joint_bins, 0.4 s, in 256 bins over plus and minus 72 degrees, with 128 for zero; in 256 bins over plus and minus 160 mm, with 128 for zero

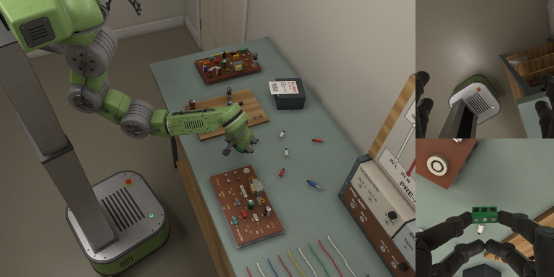R joints 45 -18 59 66 62 -120 -111, 449 -435 83, 36 15 -92, -37 93 0, 25, tips 18 -20 147, 18 21 147, -18 7 142, -18 -8 142. L joints 35 -12 96 26 125 141 -126, 441 447 191, 0 0 -100, 80 -60 0, 126, tips 18 74 147, 18 -74 147, -18 -74 147, -18 74 147. Torso joints 794. Base. Camera -131 -1034 1124, 37 52 -77, 81 -58 -1

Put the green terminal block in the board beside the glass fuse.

146 112 133 141 118 136 147 21 128 128 128 128 128 128 128 128 128 128 128 128 128 128 128 128 128 128 128 255 128 128 128 128 128 128 128 128 128 128 128 128 128 128 128 128
